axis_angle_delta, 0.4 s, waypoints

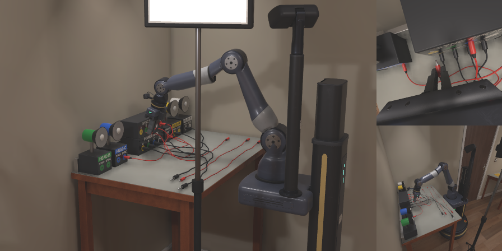R 624 78 917, 31 1 -95, 2 -100 0, 10. Base. Camera -654 2156 1563, 45 -86 -25, -89 -46 0

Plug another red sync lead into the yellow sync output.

position: 0.9 0.0 -0.2; rotation: 0.08 -0.68 0.73 0.3; gripper: 0.0
base: 0.0 0.0 0.0
